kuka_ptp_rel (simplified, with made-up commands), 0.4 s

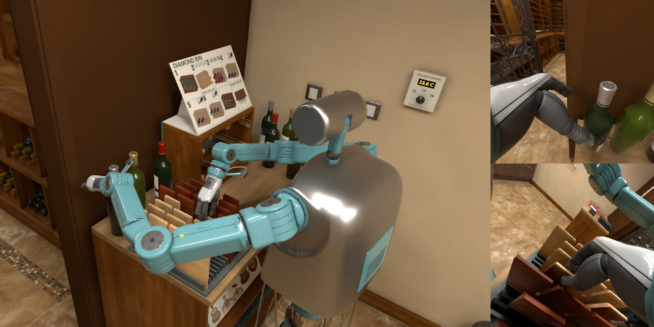R joints 75 -1 -73 85 83 -68 -20, 370 161 212, -4 2 -100, -17 99 3, 18, tips 15 31 125, 21 63 126, 4 64 125. L joints 67 55 -57 81 55 -45 77, 669 360 255, 41 -52 -75, -80 -60 -3, 96, tips 16 9 124, 21 -100 126, 4 -103 126. Torso joints 360. Base. Camera -341 880 1053, 53 -67 -52, -74 -67 10

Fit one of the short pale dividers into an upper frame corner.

R: PTP_REL {A1 -1.36, A2 -0.03, A3 -0.77, A4 -0.65, A5 -0.87, A6 0.99, A7 -0.95}
R: GRIP(17.7)
L: PTP_REL {A1 0.02, A2 -0.04, A3 0.00, A4 -0.06, A5 0.01, A6 0.00, A7 -0.03}
L: GRIP(96.0)
